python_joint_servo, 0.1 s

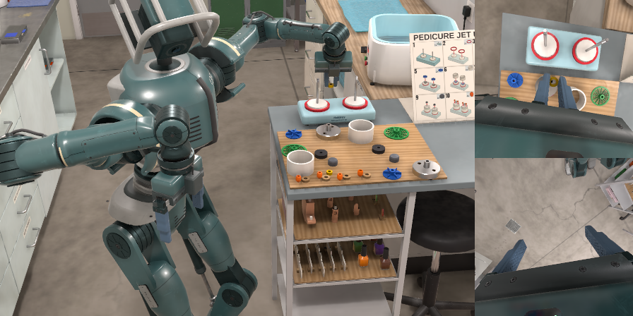R joints 14 111 10 120 -59 100 -148, 299 -376 291, 0 0 -100, 0 100 0, 110. L joints 89 99 -80 117 74 -114 -53, 272 547 179, -17 38 -91, 91 42 0, 16. Torso joints 428. Base. Camera 873 -1181 1040, -41 74 -53, 89 46 -4
right.servo_j([0.247, 1.943, 0.171, 2.098, -1.037, 1.737, -2.585])
right.gripper.move(0.110)
left.servo_j([1.552, 1.736, -1.400, 2.035, 1.299, -1.982, -0.926])
left.gripper.move(0.016)
torso.move(0.428)
base.move(0.000, 0.000, 0.000)

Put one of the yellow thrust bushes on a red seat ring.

right.servo_j([0.247, 1.942, 0.171, 2.098, -1.038, 1.738, -2.585])
left.servo_j([1.513, 1.877, -1.343, 2.030, 1.282, -1.945, -1.074])
left.gripper.move(0.012)
